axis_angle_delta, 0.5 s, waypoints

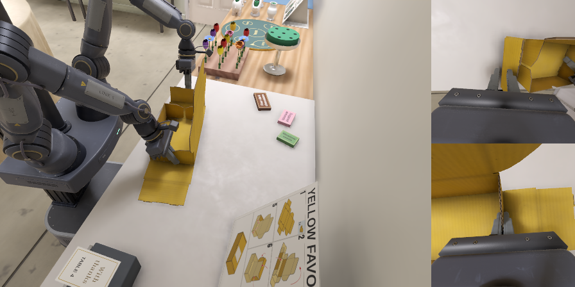R 472 -120 18, 47 0 -88, 1 -100 0, 3. L 454 208 85, 7 -34 -94, 1 -94 34, 16. Base. Camera 633 -644 686, -4 68 -73, 99 11 6

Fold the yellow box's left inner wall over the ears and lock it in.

right position: 0.0 0.1 -0.4; rotation: -0.49 0.87 -0.08 0.6; gripper: 0.0
left position: 0.1 -3.0 2.2; rotation: -0.82 0.49 -0.30 0.2; gripper: 1.6
base: 0.0 0.0 0.0
